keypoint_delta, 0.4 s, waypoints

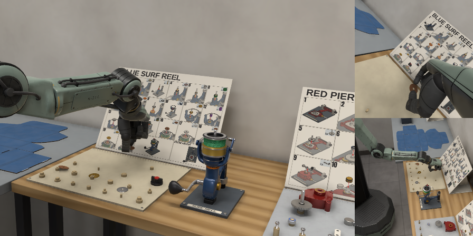R -125 393 1121, 2 100 7, 15 -7 99, 12, tips 22 35 129, 24 77 131, 8 54 78, -13 51 69. Base. Camera 440, 1 25 97, 100 -5 0

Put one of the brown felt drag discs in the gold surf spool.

R590410405501499508502501484t501503499i500497498m500500500r500500500 B500500500
